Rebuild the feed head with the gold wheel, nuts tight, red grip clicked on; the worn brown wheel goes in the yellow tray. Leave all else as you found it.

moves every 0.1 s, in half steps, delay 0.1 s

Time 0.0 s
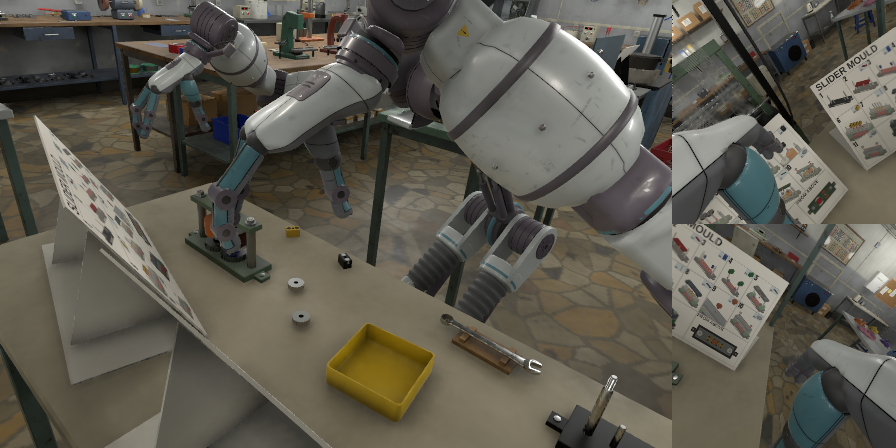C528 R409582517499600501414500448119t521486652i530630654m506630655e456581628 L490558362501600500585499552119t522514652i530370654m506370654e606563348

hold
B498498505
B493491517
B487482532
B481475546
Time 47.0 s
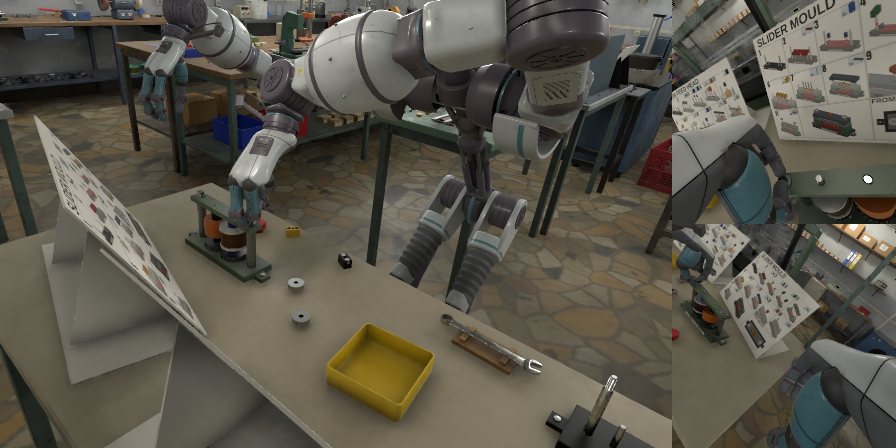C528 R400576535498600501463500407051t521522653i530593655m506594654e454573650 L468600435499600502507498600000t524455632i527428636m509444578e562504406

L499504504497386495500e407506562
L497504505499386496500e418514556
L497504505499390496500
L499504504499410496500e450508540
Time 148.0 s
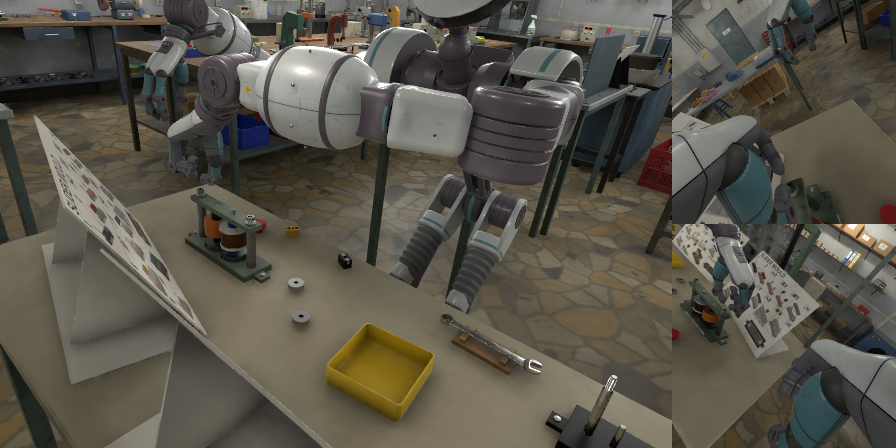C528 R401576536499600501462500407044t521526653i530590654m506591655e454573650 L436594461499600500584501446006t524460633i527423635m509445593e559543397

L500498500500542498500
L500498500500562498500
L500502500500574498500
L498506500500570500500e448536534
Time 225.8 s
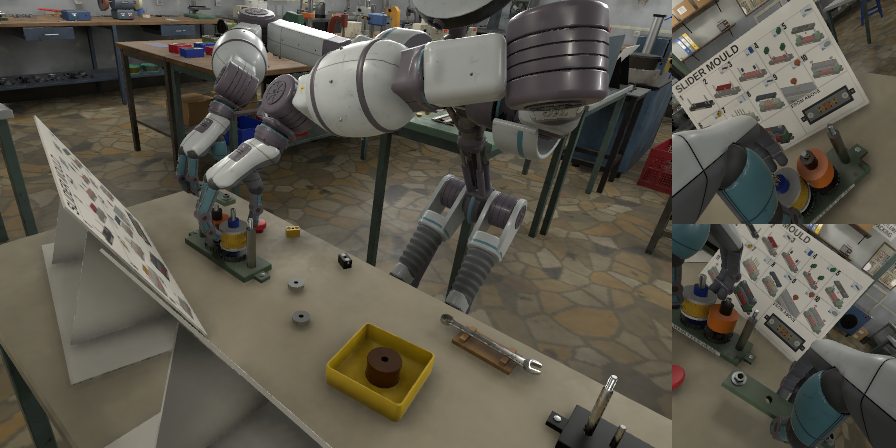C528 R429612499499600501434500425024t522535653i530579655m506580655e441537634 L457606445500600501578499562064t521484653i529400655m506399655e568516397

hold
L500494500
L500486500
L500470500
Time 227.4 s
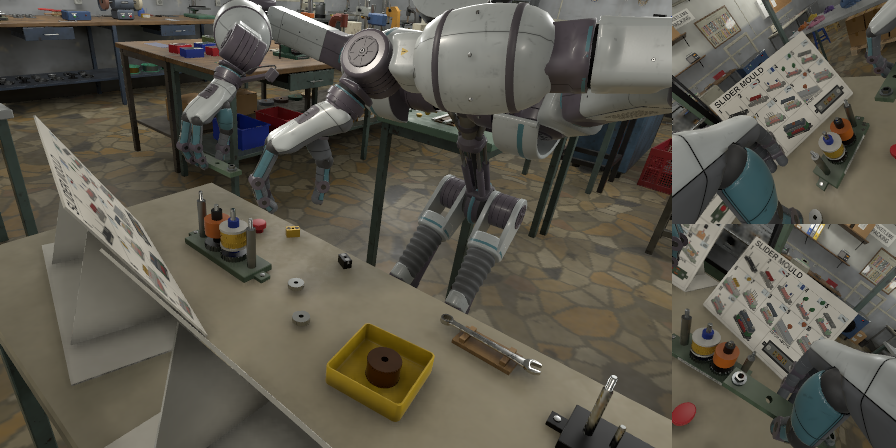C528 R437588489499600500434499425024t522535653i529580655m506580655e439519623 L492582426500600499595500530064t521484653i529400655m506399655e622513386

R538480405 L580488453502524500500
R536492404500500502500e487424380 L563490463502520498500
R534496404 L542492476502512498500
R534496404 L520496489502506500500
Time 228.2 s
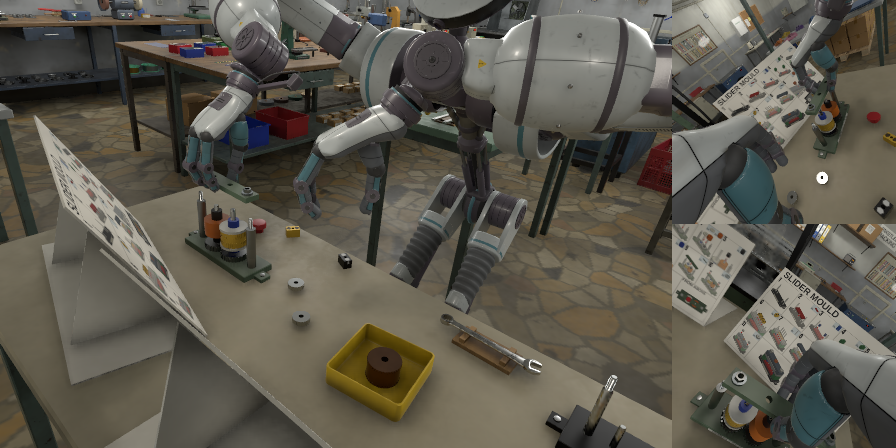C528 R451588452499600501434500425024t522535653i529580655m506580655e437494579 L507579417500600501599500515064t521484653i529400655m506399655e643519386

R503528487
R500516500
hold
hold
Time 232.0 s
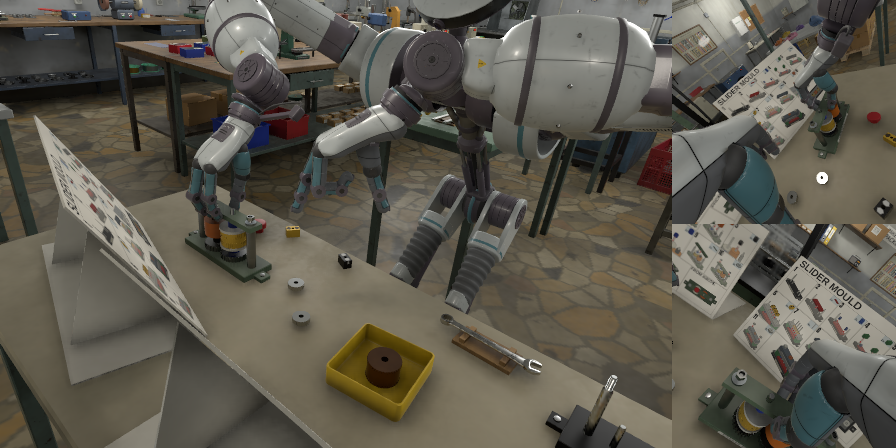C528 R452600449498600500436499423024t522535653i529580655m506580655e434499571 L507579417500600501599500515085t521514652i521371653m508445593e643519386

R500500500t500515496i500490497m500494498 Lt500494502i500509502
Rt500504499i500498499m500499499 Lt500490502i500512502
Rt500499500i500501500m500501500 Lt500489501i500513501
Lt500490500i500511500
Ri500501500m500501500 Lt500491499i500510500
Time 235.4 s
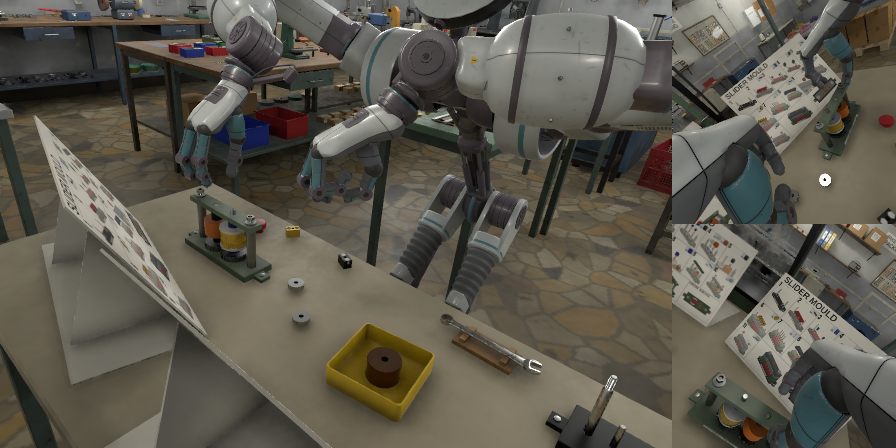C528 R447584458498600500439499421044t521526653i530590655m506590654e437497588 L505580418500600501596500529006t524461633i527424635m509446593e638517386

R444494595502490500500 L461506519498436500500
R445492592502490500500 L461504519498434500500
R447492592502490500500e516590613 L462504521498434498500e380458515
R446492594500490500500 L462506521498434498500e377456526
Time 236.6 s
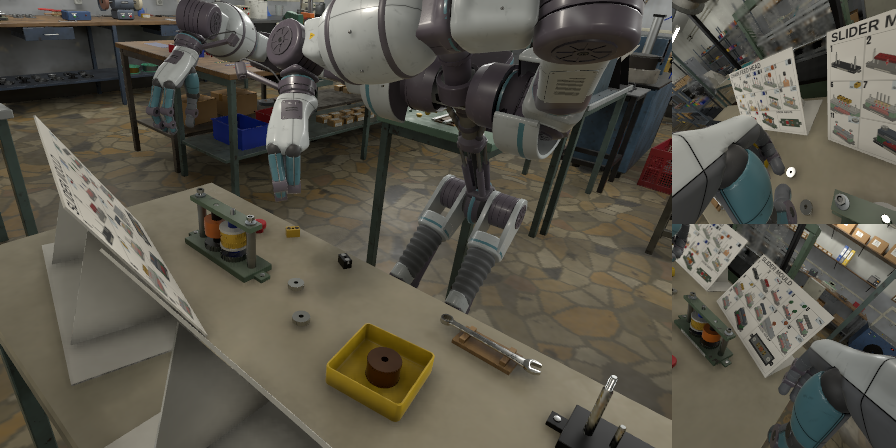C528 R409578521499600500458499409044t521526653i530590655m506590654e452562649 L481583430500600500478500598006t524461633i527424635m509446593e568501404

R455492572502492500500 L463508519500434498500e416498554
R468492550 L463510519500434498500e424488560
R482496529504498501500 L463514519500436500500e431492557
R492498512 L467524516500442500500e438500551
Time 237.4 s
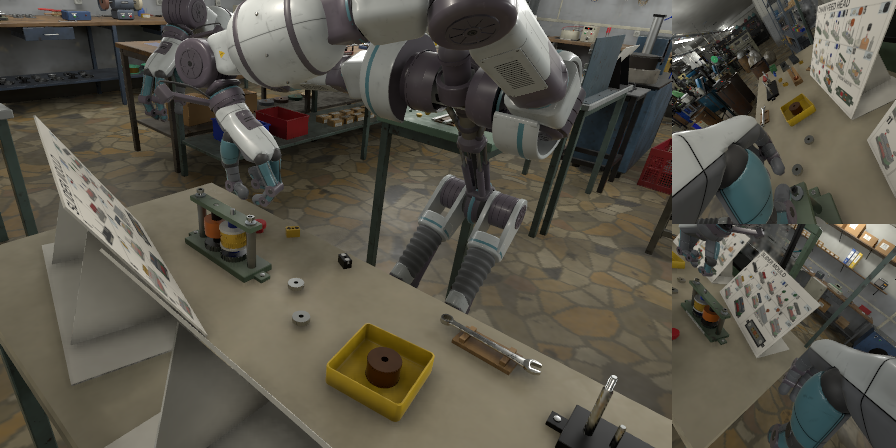C528 R400577536499600501463501407044t521526653i530590655m506590654e455570651 L468591436501600500416501554006t524461633i527424635m509446593e545500422

L502504500
L502500498500500500500
L500500500
L500502500
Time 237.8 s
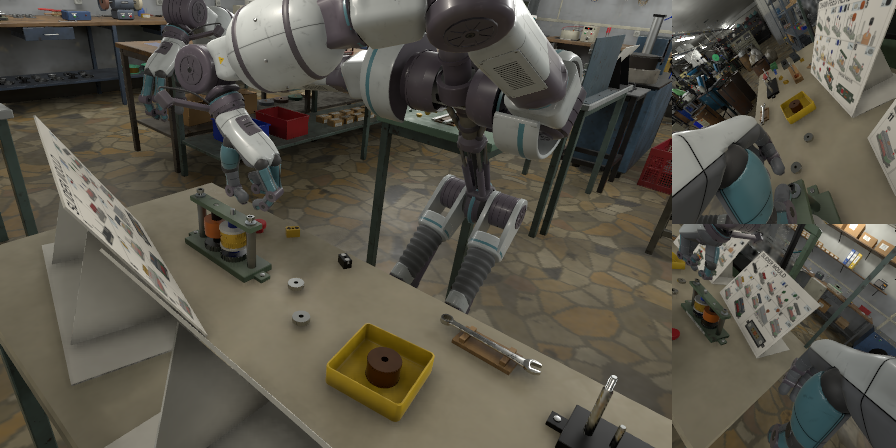C528 R400577536499600501463500407044t521526653i530590655m506590654e455571651 L468592436501600500415501553006t524461633i527424635m509446593e544501422

L500510500
L500518500
L498524500502500500500
L498526500
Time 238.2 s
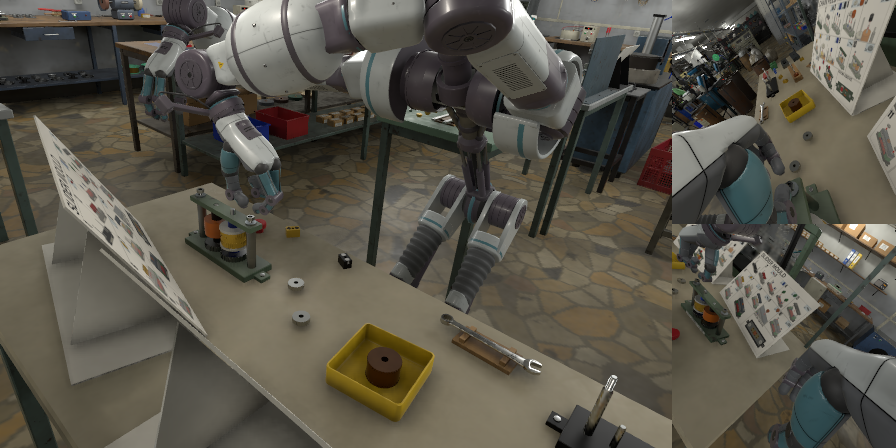C528 R400577536499600501463500407044t521526653i530590655m506590654e455571651 L468595436501600500415501553006t524461633i527424635m509446593e544502422

L500524500
L500518502500500502500
L500510502
hold
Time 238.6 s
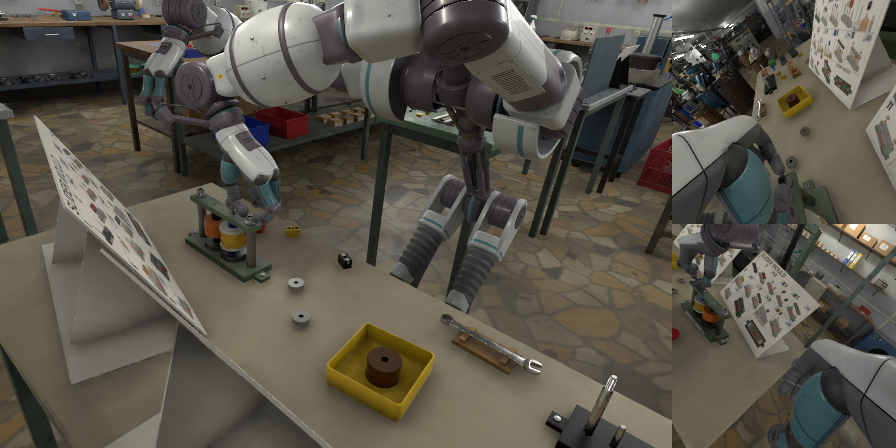C528 R400577536499600501463500407044t521526653i530590655m506590654e455571651 L468599436500600501415500553006t524461633i527424635m509446593e543505421

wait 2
Lt500496500i500503500
Li500504500
Lt500496500
Lt500497500i500500501
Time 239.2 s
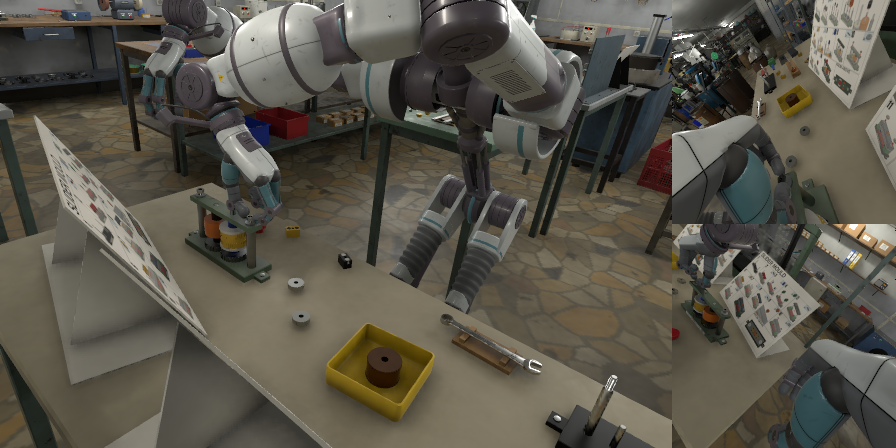C528 R400577536499600501463500407044t521526653i530590655m506590654e455571651 L468600436500600501415500553001t524457633i527426635m509446593e543505421

Lt500501500i500501500
Lt500499499i500503499m500500498
Lt500497498i501505498m500501496
Lt501495497i501506497
Lt501494498i501506498m500500496
Lm500500496
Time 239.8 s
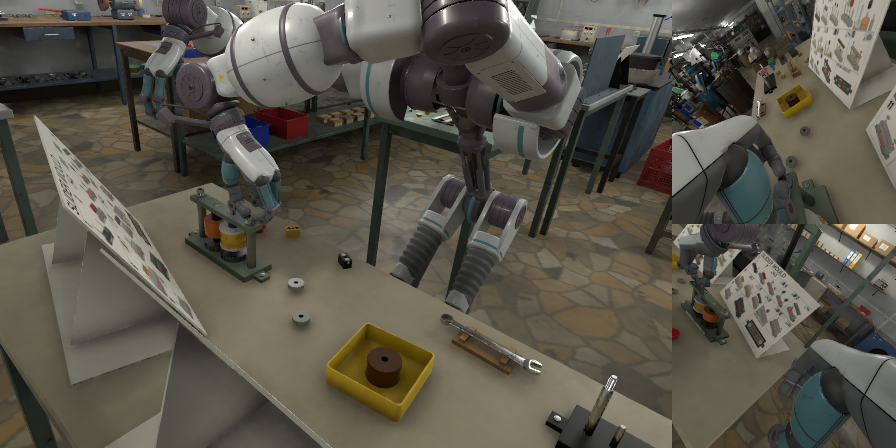C528 R400577536499600501463500407044t521526653i530590655m506590654e455571651 L468599436500600501415500553000t524456632i527428635m509446589e543505420

L500500498500530500500m500500496e508486500
L502502498500572500500i501506497m500500496
L502502498500602500500m500500496e543466482
L501502496500612500500e563494451
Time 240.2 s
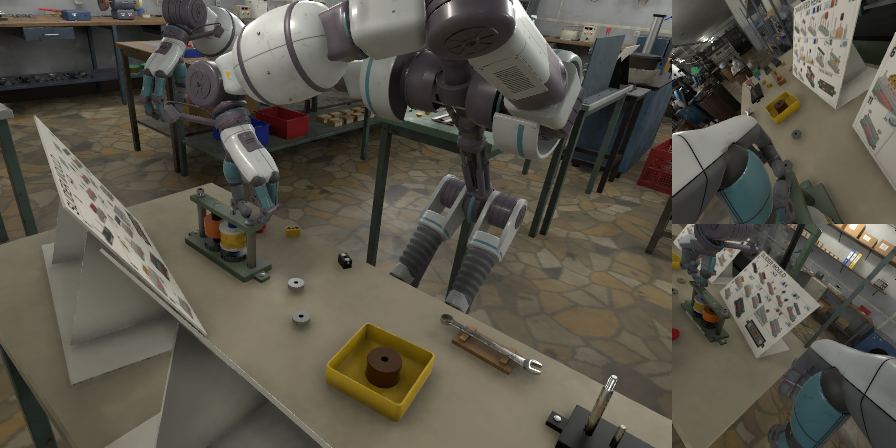C528 R400577536499600501463500407044t521526653i530590655m506590654e455571651 L468599436501600501438500579000t524456632i527428635m509446584e548500419

L501502496500614500500t501496498m500500496e579522425
L501502496502614502500e591540414
L499502496502614502500
L497502497501614504500m500498499e609522430
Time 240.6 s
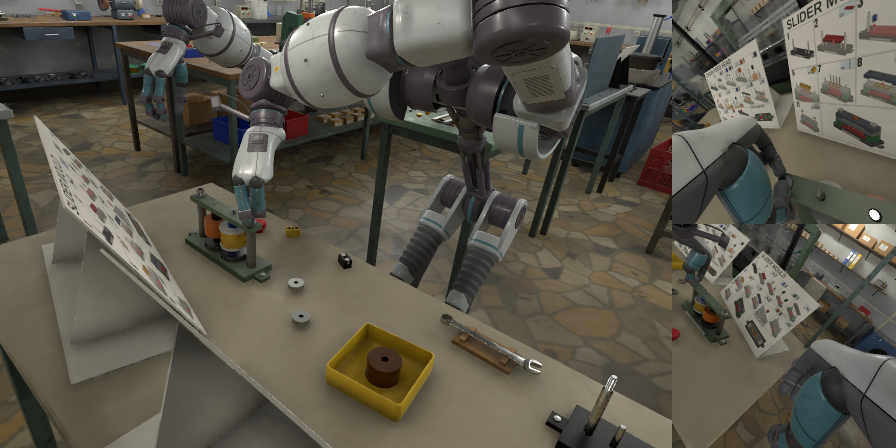C528 R400577535499600501463500407044t521526653i530590655m506590654e455571651 L468600435502600501517499598000t524456632i527428635m509446580e566506403

L498502498501612504500e609518440
R498500500 L498502498502606502500
L498502498504598501500e592536452
L498502498505588503500
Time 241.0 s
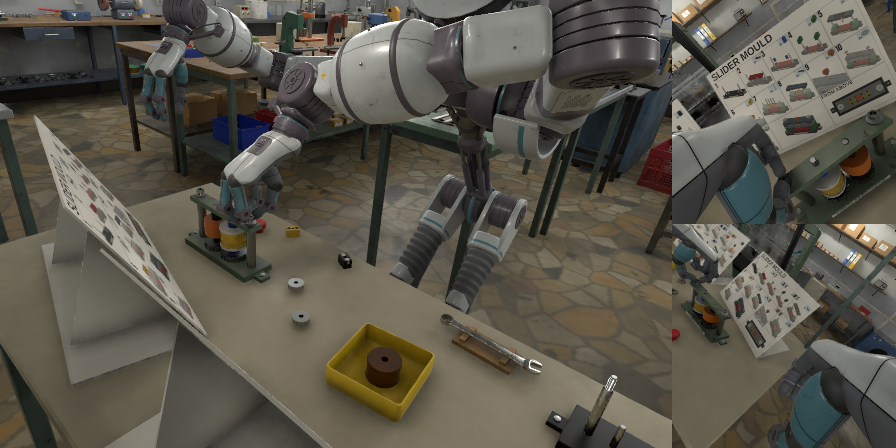C528 R400577536499600501463500407044t521526653i530590655m506590654e455571651 L468600435502600499577499563000t524456632i527428635m509444579e581509394

L498502500503580503500e557530473
L498502500502572502500
L498502500502566502500
L498502500504564501500
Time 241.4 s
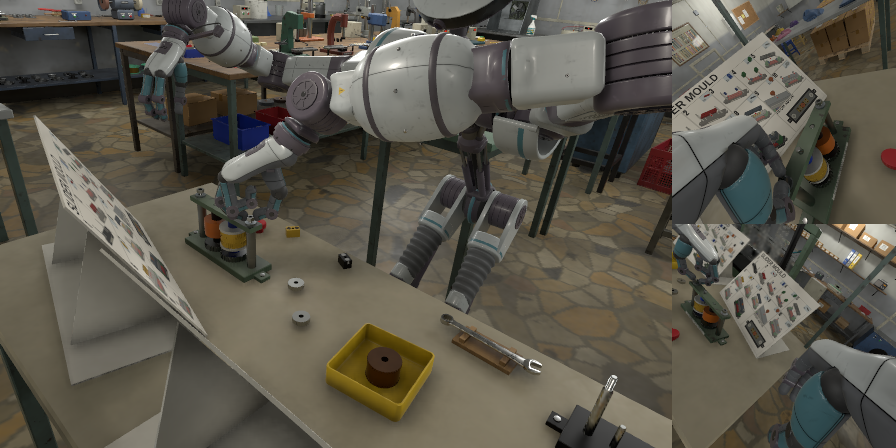C528 R400577536499600501463500407044t521526653i530590655m506590654e455571651 L467599434501600499600499502000t524456632i527428635m509444579e594516388

L498502500504562501500e508568480
L498502500502562500500e499590478
L498504500502566500500
L498504500502570500500
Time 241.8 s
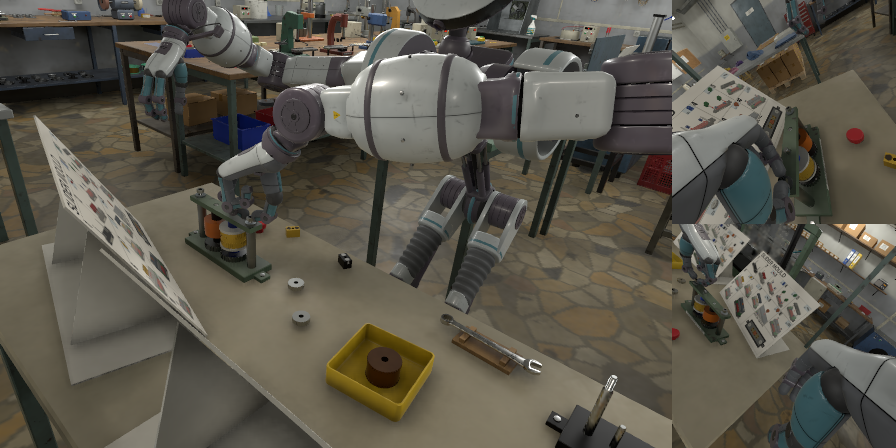C528 R400577536499600501463500407044t521526653i530590655m506590654e455571651 L467599435500600500593500462000t524456632i527428635m509444579e595528385

L498504502502574500500e457568502
L498504502500582498500
L498504502500590498500e422548520
L498504502502600498500
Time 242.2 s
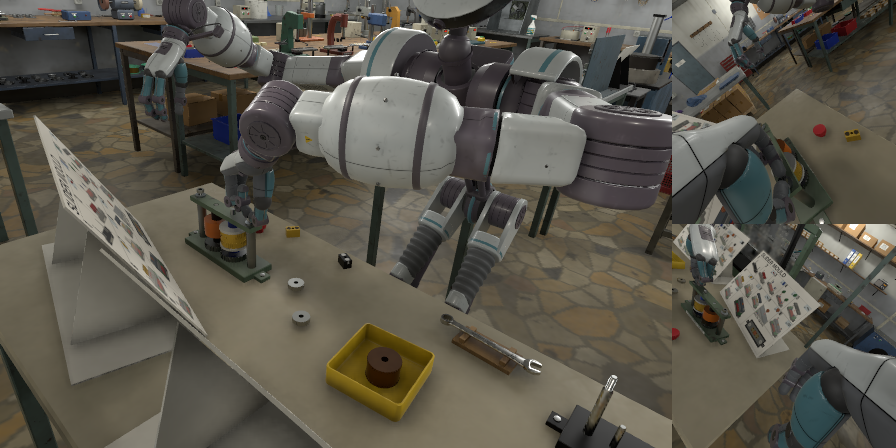C528 R400577536499600501463500407044t521526653i530590655m506590654e455570651 L466599435500600500552500415000t524456632i527428635m509444579e583545386

L499504504500610498500e390526541
L499504504500612498500e386508550
L499504504497610497500e390484558
R500498500 L501504504497612497500e399482560
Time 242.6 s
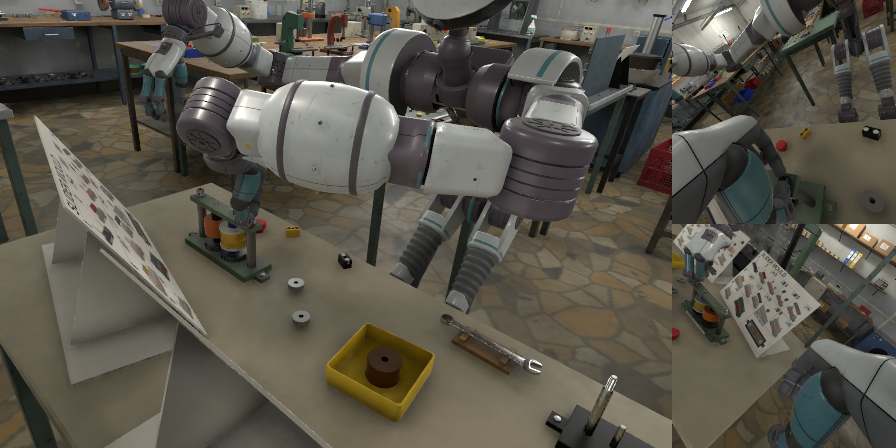C528 R400577536499600501463501407044t521526653i530590655m506590654e455571651 L466599436498600502485501401000t524456632i527428635m509444579e566549392

L501504504495610497500e410486557
L500504502497576497500
L500502500495532495500
L500502498495506497500
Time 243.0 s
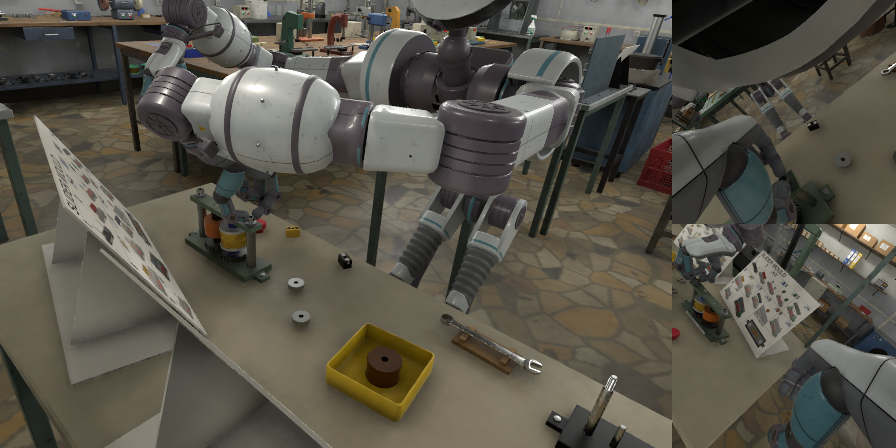C528 R400577536499600501463500407044t521526653i530590655m506590654e454571651 L466599437499600503424501435000t525457632i527429635m509444579e550547402

hold
Lt500495499i501505498
Lt500498499i500502499e498488502
Lt500501500i500499500e500482502
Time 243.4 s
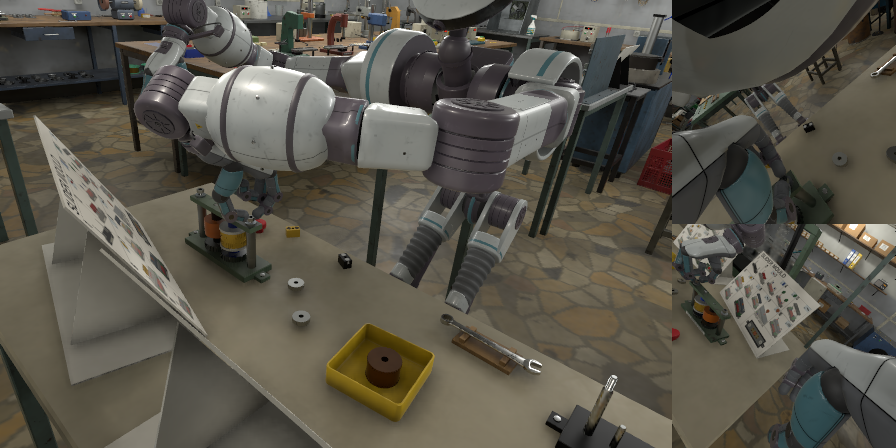C528 R400577536499600501463500407044t521526653i530590655m506590654e455571651 L466599437500600501422501438000t525456632i527429635m509444579e549546403

hold
Lt500502500i500499500
Lt500502500i500499500
Lt500503500i500498500
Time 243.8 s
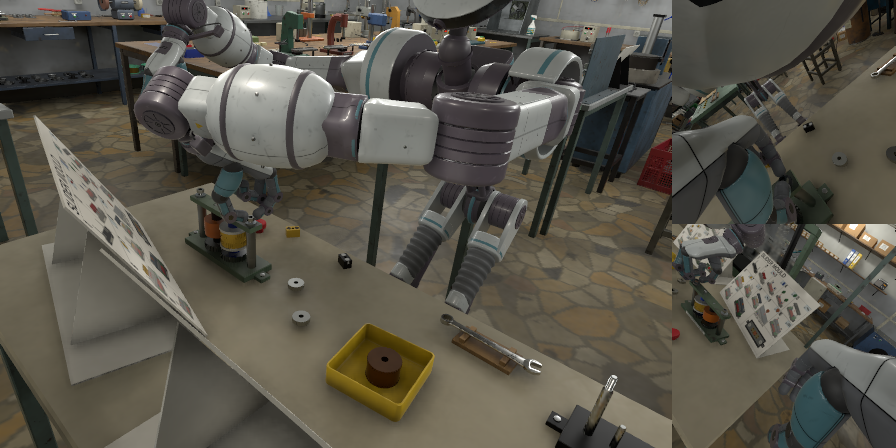C528 R400577536499600501463500407044t521526653i530590655m506590654e455570651 L466600436500600501422501438001t525457632i527427635m509444579e549544403

Lt500502500i499498500
Lt500501500i499498500
Li500498500m500501503
L500500500500498500500t500500501m500501507e502492500
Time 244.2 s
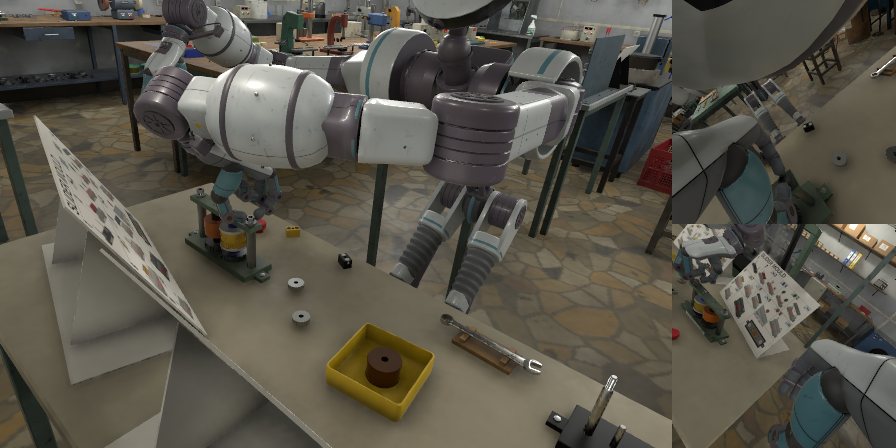C528 R400577536499600501463500407044t521526653i530590655m506590654e455570651 L466600436500600501422501437005t525460632i527425635m509444579e549544403

L500500498500466500500m500500507e520480487
L500500498500422500500m500500508
L501500496500398500500m499500507
L503502493502392502500
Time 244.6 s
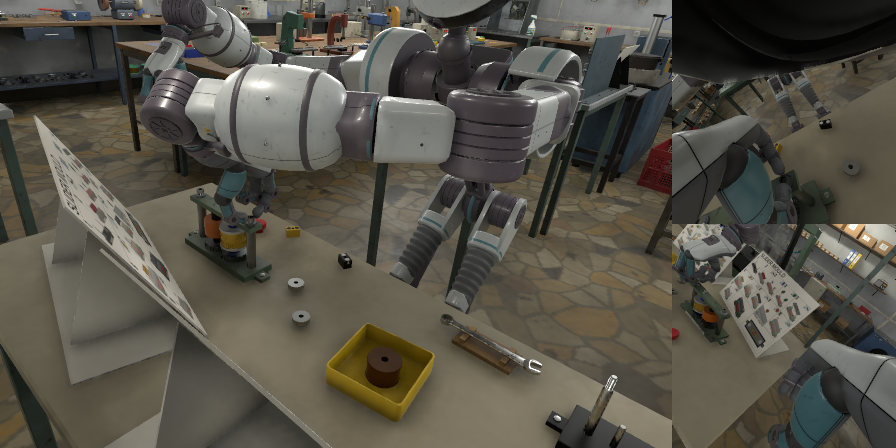C528 R400577536499600501463500407044t521526653i530590655m506590654e455570651 L466600436501600500450500414005t525460633i527424635m509445589e553542400

L501498494502390502500e606496445
L501498496502390502500m500500501
L502496498501394504500e607472457
L503502497501398504500e600460469
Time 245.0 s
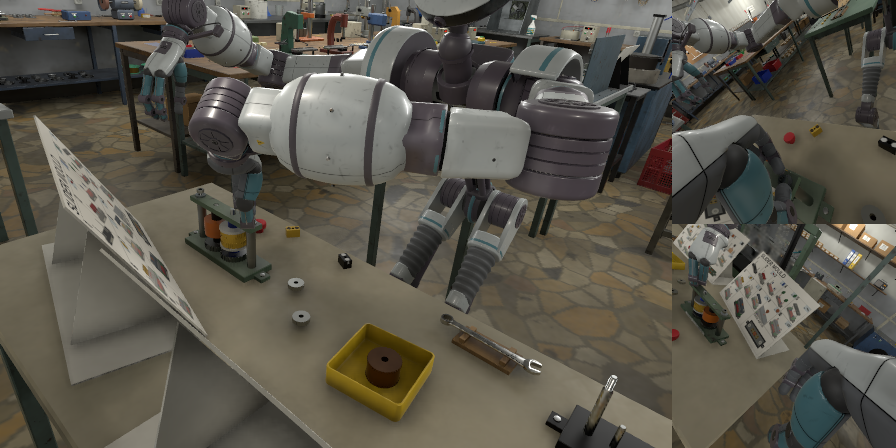C528 R400577535499600501463500407044t521526653i530590655m506590654e455570651 L466600435502600499526499404005t525460633i527423635m508445592e573541389

L502498498501408504500
L502492500501418506500e564430494
L506506501501426504500e546424504
L502498500501434504500
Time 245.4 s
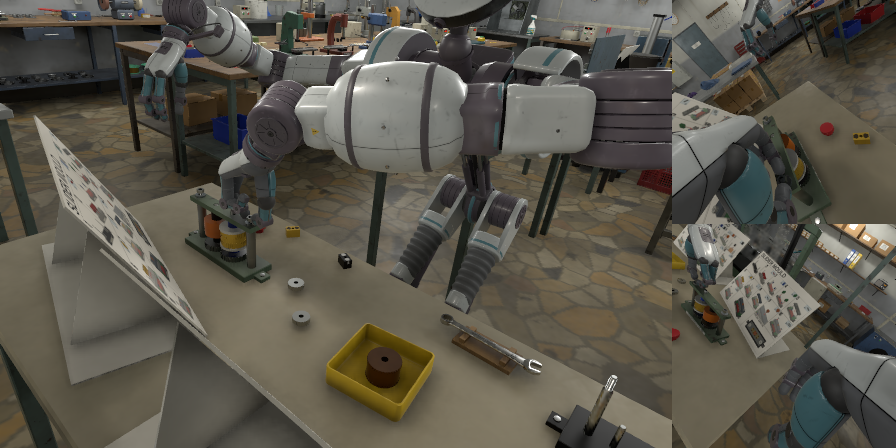C528 R400577536499600501463500407044t521526653i530590655m506590654e455571651 L467600435502600500583498445005t525460633i527423635m508445592e591526386

L500496500501440504500e519412520
L502500500500442502500
L504498499498444502500e498428527
L502500502498446502500e497470513
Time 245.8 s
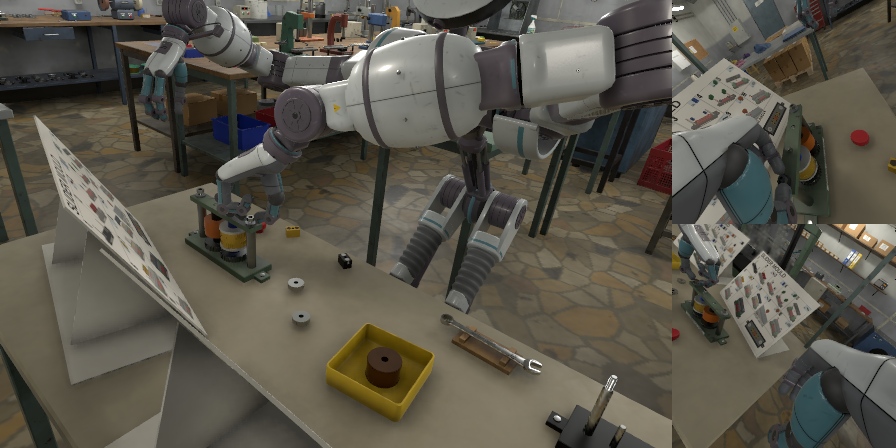C528 R400577536499600501463500407044t521526653i530590655m506590654e455570651 L467600434501600501599499485005t525460633i527423635m508445592e593509391

L502500502498444500500e497516495
L502500500498436500500e488552484
L500500500498426500500e477572481
L500500502498418500500e456548496
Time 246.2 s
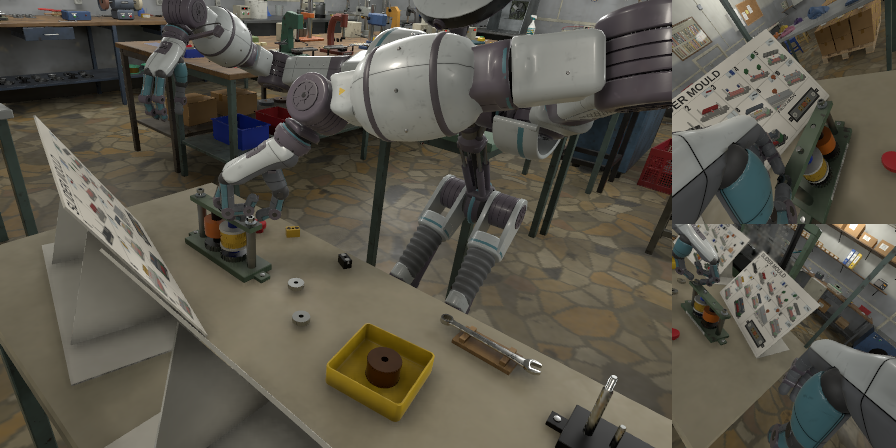C528 R400577535499600501463500407044t521526653i530590655m506590654e455570651 L468600434501600502595498531005t525460633i527423635m508445592e591517388

L500500502496408501500
L499498506496402499500e410478537
L500500508496396499500
L499500506495394497500e391468560
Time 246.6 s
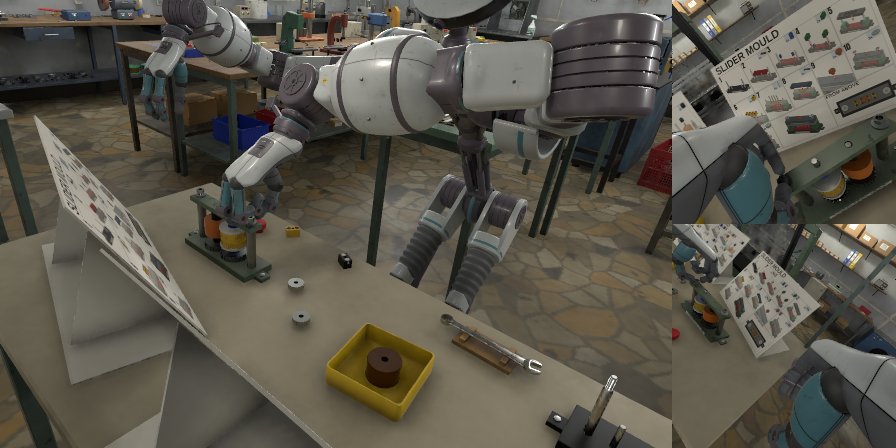C528 R400577536499600501463500407044t521526653i530590655m506590654e455570651 L468600435500600502552498586005t525460633i527423635m508445592e575517394

L501502504497392497500e392472566
L499498504497390497500e399490562
L499498504497392497500e409502558
L497500505497392495500e416470572
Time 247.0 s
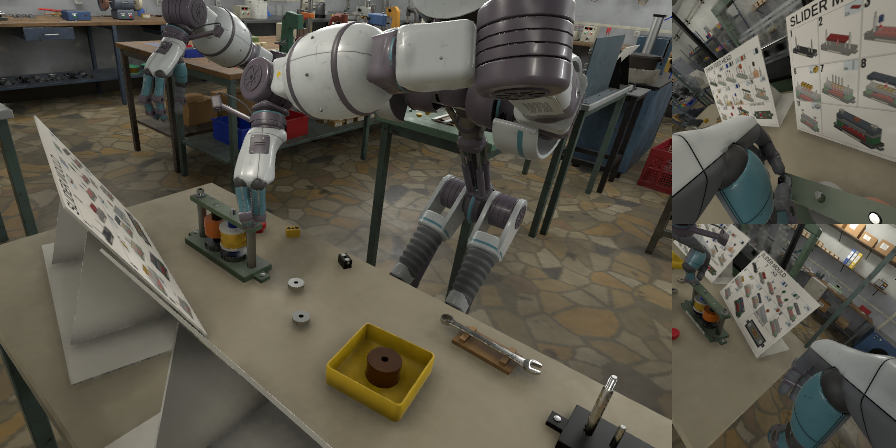C528 R400577536499600501463501407044t521526653i530590655m506590654e455570651 L468600436499600502475498597005t525460633i527423635m508445592e555515405

L497500505499392494500e424456579
L497496505497398497500e440458571
L499498504499422496500e457454565
L498500502500442498500e462416593
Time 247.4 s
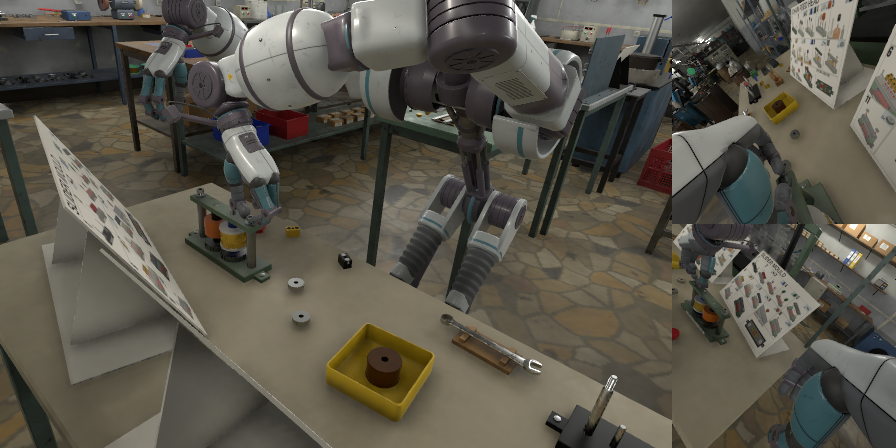C528 R400577536499600501463501407044t521526653i530590655m506590654e455570651 L468600436500600501421500562005t525460633i527423635m508445592e545508417

L498498502500452498500e463400615
L498492502500468500500e474432586
L498496500e490476535
hold
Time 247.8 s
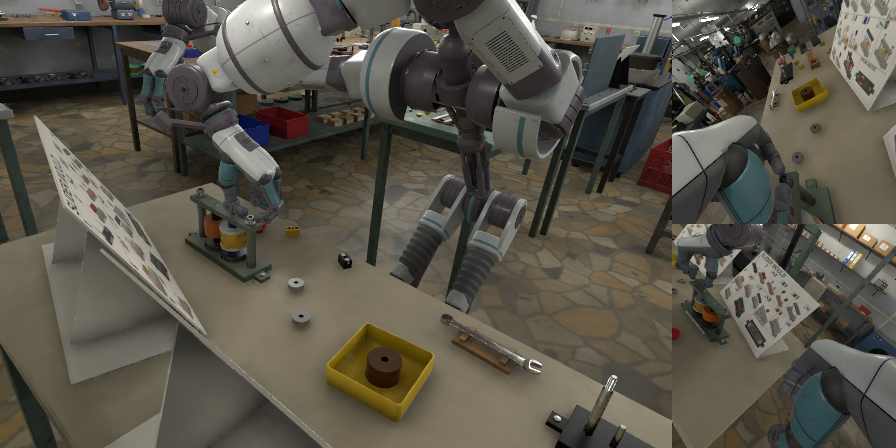C528 R400577536499600501463500407044t521526653i530590655m506590654e455570651 L467599437500600501407500536005t525460633i527423635m508445592e538491436

hold
L500500500500500500500
hold
Lt500497500i500502500
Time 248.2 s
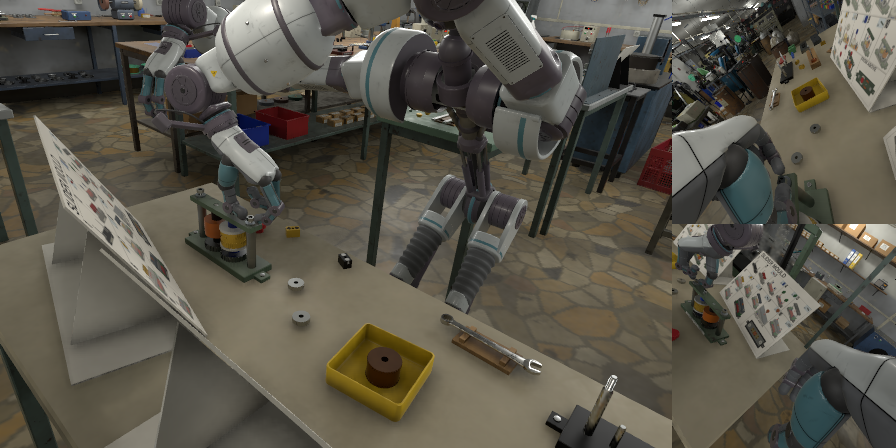C528 R400577535499600501463500407044t521526653i530590655m506590654e455570651 L467599436500600501407500536005t525460633i527423635m508445592e538491436

Lt499495500i500504500
hold
Lt499496500i500504500
Lt500501500i500501500
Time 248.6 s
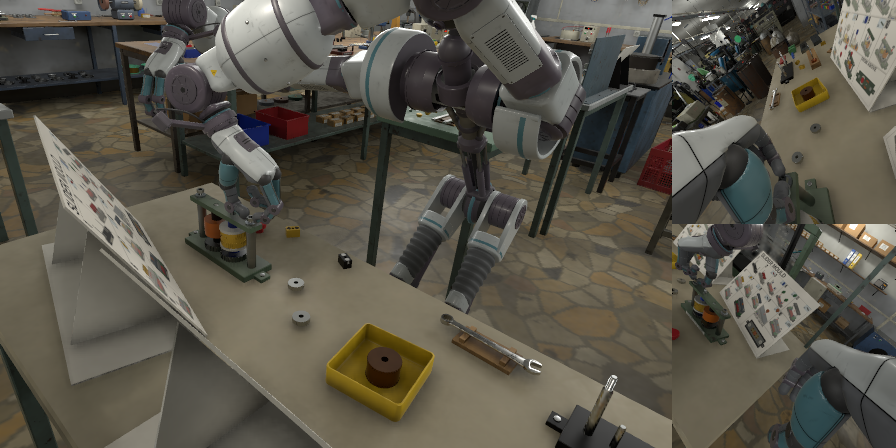C528 R400577535499600501463500407044t521526653i530590655m506590654e455570651 L467599437500600501407500537000t524456634i527427635m508445592e538491437

Lt501499499i500502499m500500499
L500502500t501496497i501504497m500500496
Lt501495497i501505497
Li501505498m500500496
Lm500500496
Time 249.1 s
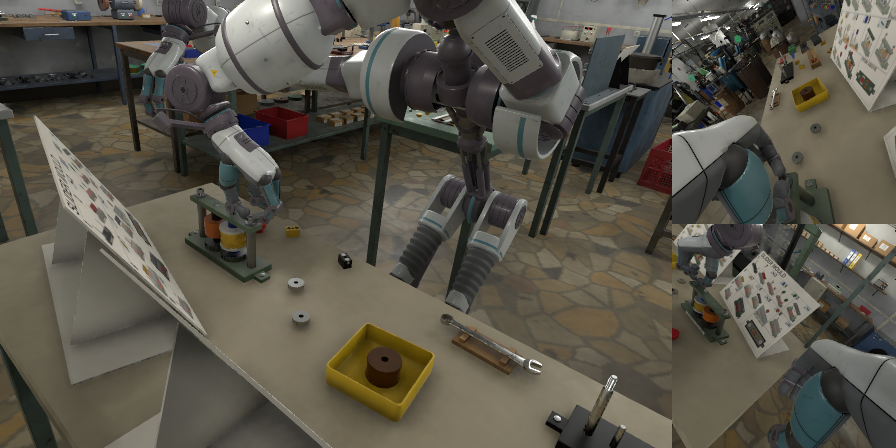C528 R400577536499600501463500407044t521526653i530590655m506590654e455570651 L467599437500600501407500537000t524455632i527427635m508445588e538491436

L500502500500516500500t501495498m500500496e507506486
L502502498500556500500m500500496e526526445
L503502495502590500500e546540414
L503502495500606500500m500500496e558538411
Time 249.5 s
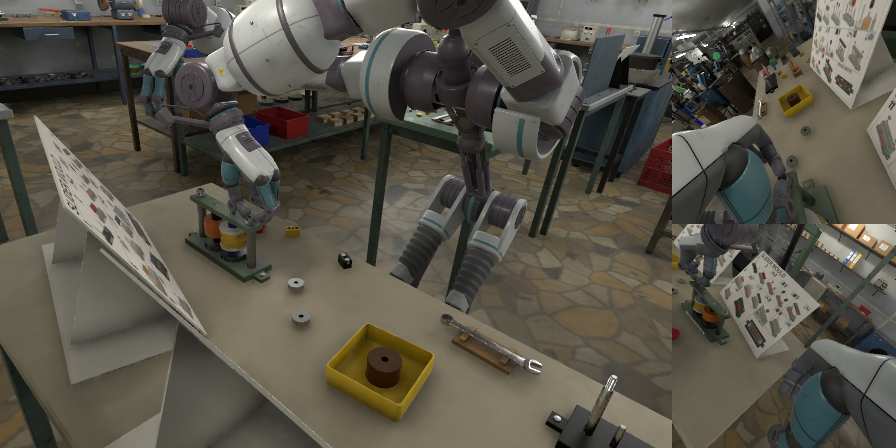C528 R400577536499600501463500407044t521526653i530590655m506590654e455571651 L468599436501600501426500567000t524455632i527427635m508445583e543496427

L501502496500612502500e566536413
L499504496500614502500i501505498m500500497e578542409
L499502496500614502500m500499498e587540413
L499502496500612502500
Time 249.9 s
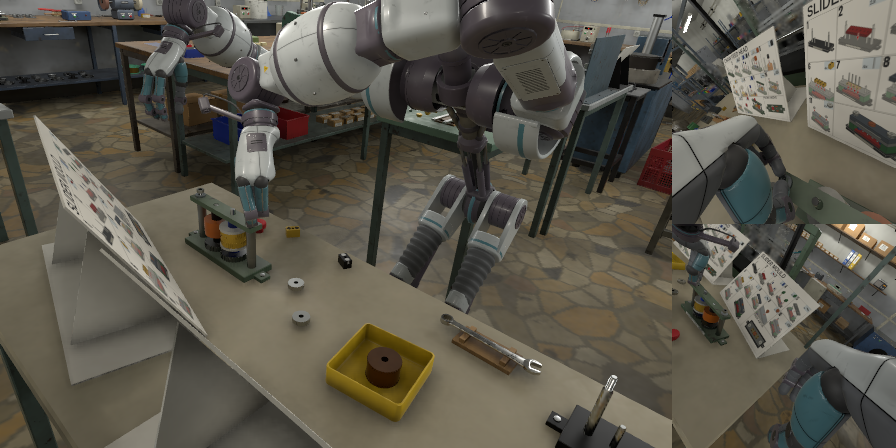C528 R400577536499600500463500407044t521526653i530590655m506590654e455571651 L468600436502600501489499599000t524455632i527427635m508445580e554501413

L497504497500612502500e603516431
L497504497502614502500e609516436
L497504497502612502500e609524440
L497504497503604503500
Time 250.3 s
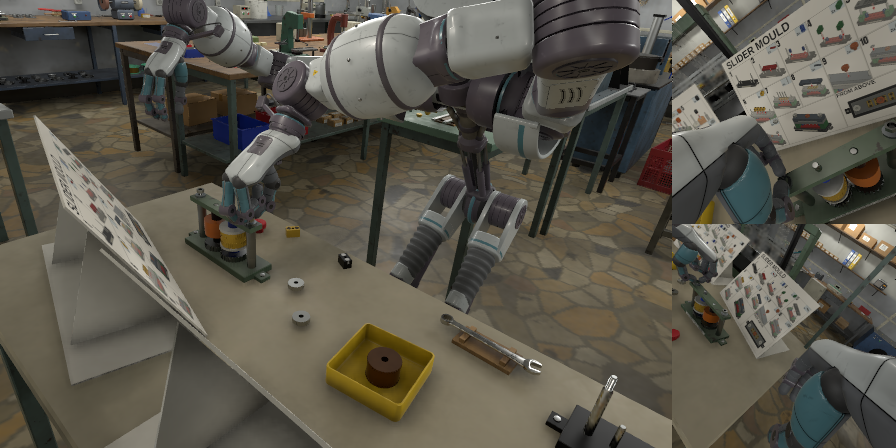C528 R400577536499600500463500407044t521526653i530590655m506590654e455571651 L468600435502600500573499568000t524455632i527427635m508444579e579507396

L498504498503594503500e583534459
L496504499502582502500
L496504501502572502500
L496504501504566501500
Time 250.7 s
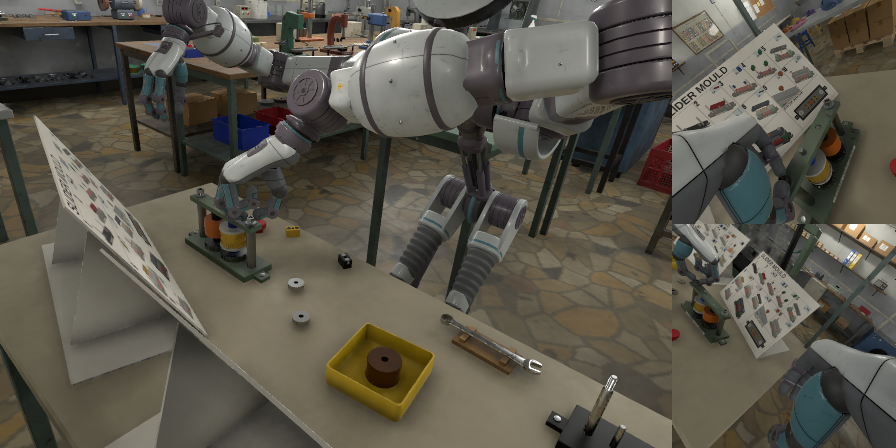C528 R400577535499600501463500407044t521526653i530590655m506590654e455571651 L467600435501600499598499519000t524455632i527427635m508444579e590511391

L498504500504562501500e519530485
L498504500502558502500
L496504501502556500500
L496504501502558500500
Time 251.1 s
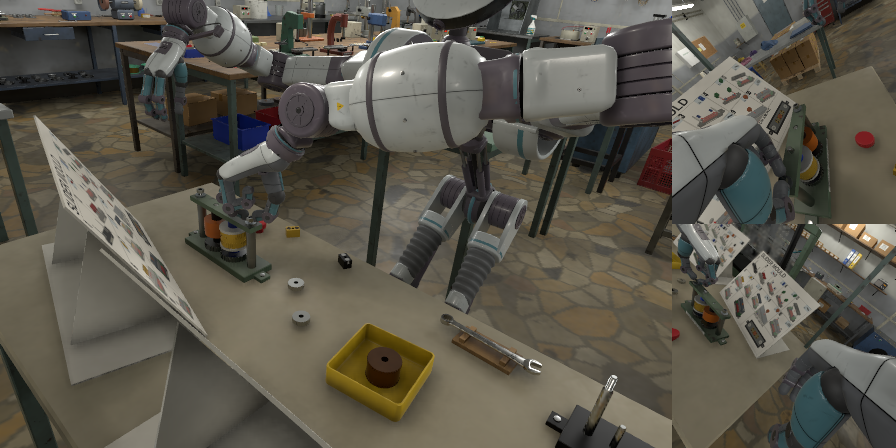C528 R400577536499600501463500407044t521526653i530590655m506590654e455571651 L467600434501600500595500470000t524456632i527428635m508444579e595521387

L497504503502562500500
L498504502502568500500e473572492
L497504503502574500500
L497504503502582500500
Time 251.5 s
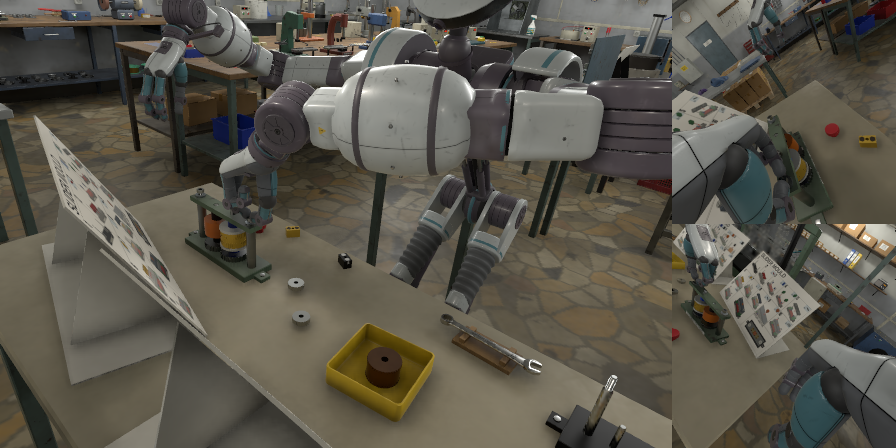C528 R400577535499600501463500407044t521526653i530590655m506590654e455570651 L467599435500600500575500434000t524456632i527428635m508444579e592532385

L499504504502592498500e424556517
L499506504500602498500
L497504505500610498500e390532541
L499504506500612498500e386516550
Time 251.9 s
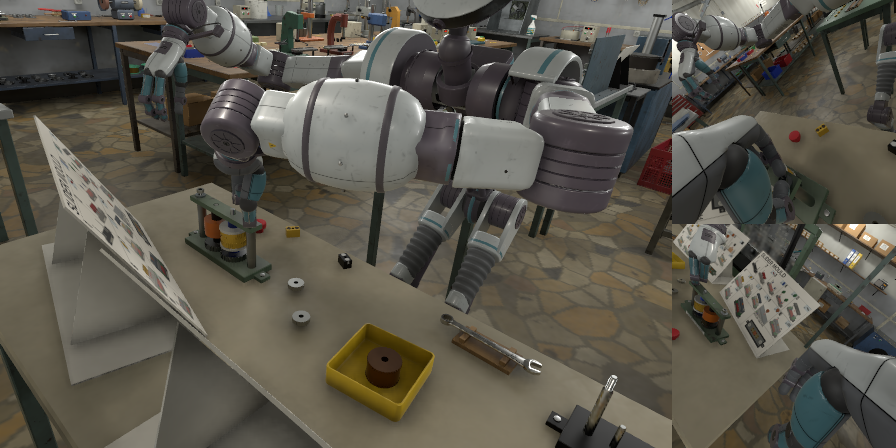C528 R400577536499600501463500407044t521526653i530590655m506590654e455570651 L466600435499600500515501401000t524455632i527427635m508444579e577544388

L499506506499614496500e389488560
L501504506499614496500e395478563
L501504504497608497500
L501504504497572497500
